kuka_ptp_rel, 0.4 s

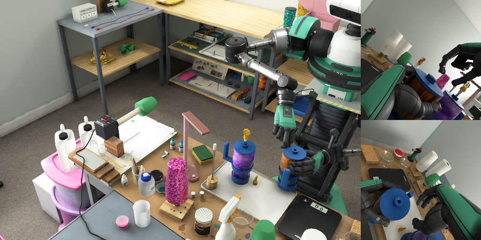R joints 85 46 -86 118 51 -62 43, 481 -43 235, 11 -5 -99, 81 58 6, 31, tips 15 24 124, 23 69 125, 6 70 125, -10 41 62, -22 39 55. L joints 41 42 -90 105 106 55 19, 462 -5 158, 50 -86 -5, -85 -48 -22, 70, tips 35 -6 124, 20 -93 124, 3 -89 125, -14 -86 122, -28 -85 109. Torso joints 285. Base. Camera 1502 286 1051, -63 -51 -58, -63 78 0

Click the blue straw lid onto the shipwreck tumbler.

R: PTP_REL {A1 -1.47, A2 5.83, A3 -4.71, A4 -0.16, A5 -3.70, A6 12.81, A7 -15.87}
R: GRIP(31.0)
R: SET_ring({ring_x 0.0, ring_y -0.9, ring_z 1.1})
R: SET_little({little_x -0.2, little_y 0.0, little_z 1.5})
L: PTP_REL {A1 0.23, A2 5.89, A3 0.57, A4 4.94, A5 0.00, A6 -0.94, A7 0.40}
L: GRIP(54.6)
L: SET_little({little_x -3.4, little_y -1.1, little_z -0.1})
